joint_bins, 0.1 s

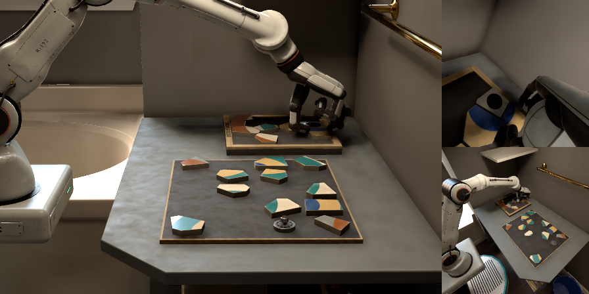R joints -15 34 80 -18 35 4, 790 203 26, 0 -1 -100, 99 15 0, 24, tips 23 36 155, 23 99 157, 9 64 89, -14 61 79, -31 59 72. Torso joints 381. Base. Camera 520 -1418 535, 2 95 -32, 100 -2 0

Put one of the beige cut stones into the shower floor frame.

128 128 128 128 128 128 17 127 125 129 127 131 129 128 128 128 128 128 128 128 128 128 128 128 128 128
